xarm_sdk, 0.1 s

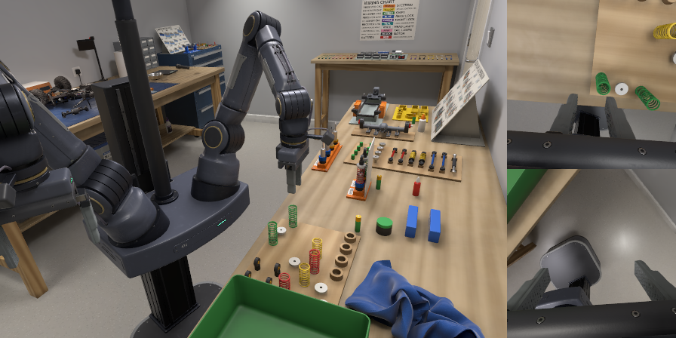R 310 -379 254, 0 1 -100, -39 -92 -1, 110. L 365 179 130, 0 0 -100, 30 -95 -1, 35. Base. Camera 854 -449 589, -64 62 -45, 72 69 -7
right.set_servo_cartesian([310.0, -378.9, 254.4, -179.6, 0.0, -22.7])
right.set_gripper_position(850)
left.set_servo_cartesian([364.5, 179.5, 129.8, -179.7, 0.1, 17.7])
left.set_gripper_position(274)
base.move(0.0, 0.0, 0.0)

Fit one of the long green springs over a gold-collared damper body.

right.set_servo_cartesian([310.4, -379.0, 254.3, -179.5, 0.1, -22.7])
left.set_servo_cartesian([372.1, 161.4, 110.1, -180.1, 0.0, 17.7])
base.move(-0.1, 0.1, 0.0)
